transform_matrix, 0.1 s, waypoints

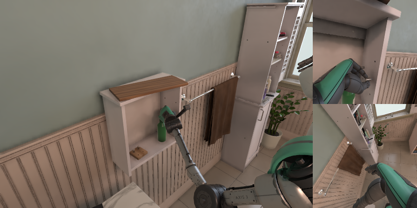R 245 -481 431, 74 36 -57, 11 -90 -41, 96, tips 15 -12 123, 21 106 124, 4 106 125, -13 107 122, -28 104 102. L 667 -5 175, 28 -77 -58, -92 -3 -40, 0, tips 15 -36 124, 16 -58 125, 7 -44 65, -10 -42 58, -22 -41 52. Camera 47 685 704, 66 -60 -45, -68 -73 -2
right matrix: 0.662 0.115 0.741 0.245 -0.241 -0.903 0.356 -0.481 0.710 -0.414 -0.570 0.431; gripper: 0.096; thumb: 0.015 -0.012 0.123; index: 0.021 0.106 0.124; middle: 0.004 0.106 0.125; ring: -0.013 0.107 0.122; little: -0.028 0.104 0.102
left matrix: -0.283 -0.918 0.278 0.667 -0.640 -0.035 -0.767 -0.005 0.714 -0.395 -0.578 0.175; gripper: 0.000; thumb: 0.015 -0.036 0.124; index: 0.016 -0.058 0.125; middle: 0.007 -0.044 0.065; ring: -0.010 -0.042 0.058; little: -0.022 -0.041 0.052

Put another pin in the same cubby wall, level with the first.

right matrix: 0.662 0.115 0.741 0.245 -0.242 -0.903 0.356 -0.480 0.710 -0.415 -0.570 0.431
left matrix: -0.277 -0.919 0.279 0.667 -0.641 -0.040 -0.766 -0.006 0.716 -0.391 -0.578 0.174; thumb: 0.015 -0.035 0.124; index: 0.016 -0.059 0.125; ring: -0.010 -0.042 0.057; little: -0.021 -0.041 0.052
